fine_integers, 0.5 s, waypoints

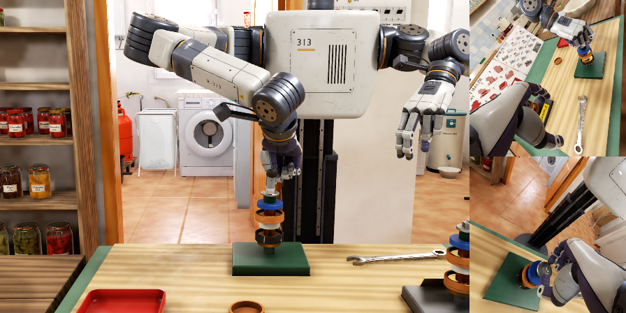R 439 -129 160, 0 0 -100, -99 10 0, 11, tips 18 28 107, 18 66 107, 6 43 74, -10 40 66, -21 39 59. L 404 156 245, 0 0 -100, -76 65 0, 77, tips 15 -1 124, 24 -92 125, 6 -93 125, -10 -40 66, -22 -39 60. Base. Camera 1378 -158 423, -98 -5 -20, -5 100 0
43917,-12934,16018,21000,-23321,36,1131,1796,2831,10683,1776,6583,10742,629,4341,7389,-998,4030,6569,-2115,3861,5949,40370,15646,24547,13039,-28557,54,7687,1496,-76,12418,2383,-9240,12518,618,-9287,12539,-988,-4035,6640,-2155,-3941,5954,0,0,0

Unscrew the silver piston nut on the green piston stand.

44223,-13202,16062,5197,-31026,5,1138,1791,2750,10744,1773,6579,10734,630,4351,7374,-1003,4031,6508,-2089,3864,5958,40356,15646,24543,13039,-28557,44,7698,1518,-96,12403,2379,-9246,12515,615,-9246,12538,-991,-4037,6649,-2138,-3950,5952,1,8,1
